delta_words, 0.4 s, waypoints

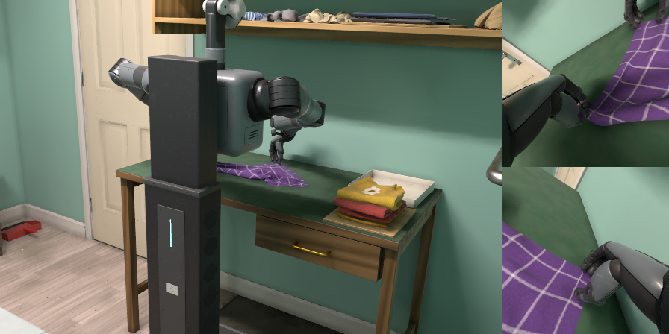R 136 613 2146, 0 100 1, -37 -1 93, 38, tips 16 19 123, 26 74 124, 6 74 124, -15 74 121. L -146 593 2034, -1 100 1, -12 1 -99, 0, tips 16 -48 120, 24 -58 124, 6 -56 124, -13 -52 121. Base. Camera 637, 1 29 96, 100 -3 0

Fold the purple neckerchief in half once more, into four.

R down 9t500500500i500500500m500500500r500500500 L right 0t504482491i499516493m500508497r500499500 B500500500
